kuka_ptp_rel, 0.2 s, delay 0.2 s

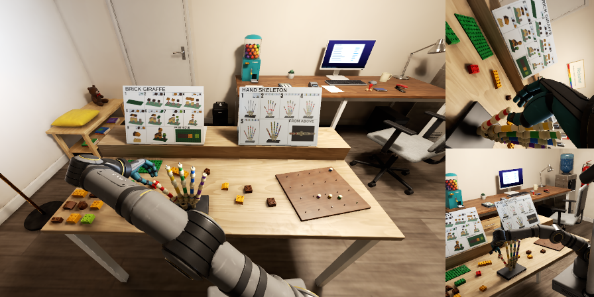R joints -63 48 -10 44 -42 88 61, 450 370 960, 5 -40 -91, 98 -17 13, 21, tips 13 23 105, 20 56 105, 6 57 106. Torso joints 430. Base. Camera 26 154 1414, 78 -6 -62, -7 -100 0

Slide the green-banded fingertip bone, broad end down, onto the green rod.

PTP_REL {A1 1.25, A2 -10.00, A3 -0.50, A4 9.37, A5 -0.03, A6 -2.48, A7 -1.92}
GRIP(21.7)
